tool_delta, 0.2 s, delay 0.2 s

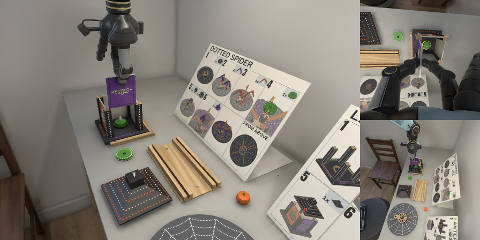R -164 261 674, -7 100 7, -47 -9 88, 0, tips 0 -11 176, 30 125 157, 0 11 176, -30 124 157. Base. Camera 479, 2 52 86, 100 -3 0

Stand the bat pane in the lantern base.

R499500506t500514493i500500500m500482492r500501500 B500500500
